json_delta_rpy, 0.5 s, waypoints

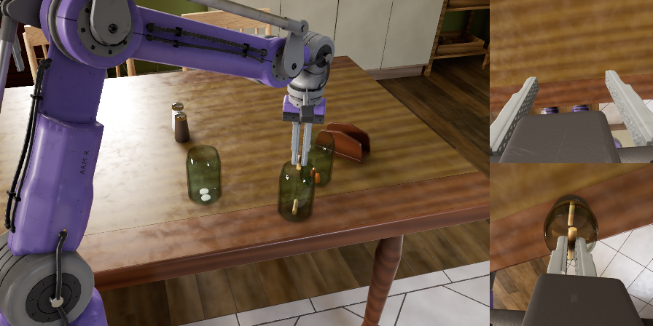R 210 -654 150, 0 0 -100, -41 -91 0, 8. L 406 -78 335, 0 0 -100, 0 -100 0, 80. Camera -549 -337 702, 80 -21 -57, -25 -97 1

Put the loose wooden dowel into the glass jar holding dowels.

{"right": {"position": {"x": 0.9, "y": -0.1, "z": -85.1}, "grip": 0.07}, "left": {"position": {"x": 0.0, "y": -0.2, "z": 0.0}}}
